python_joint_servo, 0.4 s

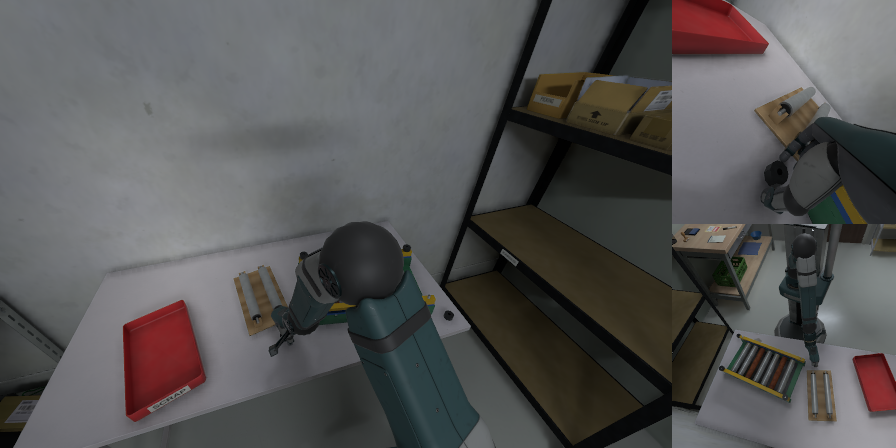R joints -32 33 124 -14 0, 478 277 18, 0 0 -100, 85 53 0, 26, tips 15 18 124, 16 75 125, 7 43 71. Torso joints 543. Base. Head -5 37. Camera 27 165 760, 80 -8 -60, -9 -100 0
arm.servo_j([-0.556, 0.582, 2.165, -0.251, -0.004])
arm.gripper.move(0.026)
arm.move_thumb(0.015, 0.018, 0.124)
arm.move_index(0.016, 0.075, 0.125)
arm.move_middle(0.007, 0.043, 0.071)
torso.move(0.543)
base.move(0.000, 0.000, 0.000)
head.move(-0.094, 0.638)

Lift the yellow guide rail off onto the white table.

arm.servo_j([-0.556, 0.567, 2.168, -0.239, -0.003])
arm.move_thumb(0.016, 0.018, 0.124)
arm.move_index(0.015, 0.075, 0.125)
arm.move_middle(0.007, 0.044, 0.074)
